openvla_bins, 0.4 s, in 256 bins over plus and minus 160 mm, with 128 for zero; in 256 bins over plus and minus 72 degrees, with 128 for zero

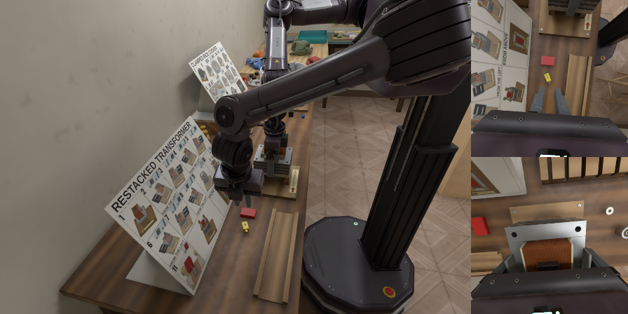R 132 21 918, 6 82 57, 26 -56 78, 110. L 20 116 686, 13 64 75, 96 10 -25, 20. Base. Camera 629, -6 -82 -57

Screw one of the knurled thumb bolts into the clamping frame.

126 106 113 128 128 128 255 128 128 128 128 128 128 46 128 128 128
